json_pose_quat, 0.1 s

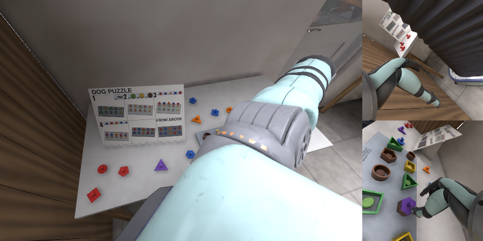R 5 -680 852, 1 0 -100, 94 34 1, 23, tips 13 14 104, 13 63 106, 5 37 58. L 66 329 815, 0 0 -100, -62 79 0, 81, tips 13 10 103, 18 -89 104, 3 -90 105. Base. Head -55 52. Camera 47 -63 1475, 33 -50 -80, -82 -57 2
{"right": {"position": [0.005, -0.680, 0.852], "rotation": [0.003, 0.573, 0.819, 0.001], "gripper": 0.023, "thumb": [0.013, 0.014, 0.104], "index": [0.013, 0.063, 0.106], "middle": [0.005, 0.037, 0.058]}, "left": {"position": [0.066, 0.329, 0.815], "rotation": [0.002, -0.327, 0.945, -0.001], "gripper": 0.081, "thumb": [0.013, 0.010, 0.103], "index": [0.018, -0.089, 0.104], "middle": [0.003, -0.090, 0.105]}, "base": [0.000, 0.000, 0.000], "head": [-0.958, 0.908]}

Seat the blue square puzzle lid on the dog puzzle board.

{"right": {"position": [0.035, -0.675, 0.872], "rotation": [0.003, 0.579, 0.815, 0.002], "gripper": 0.024, "index": [0.012, 0.064, 0.106], "middle": [0.005, 0.037, 0.061]}, "left": {"rotation": [0.001, -0.327, 0.945, -0.001]}}
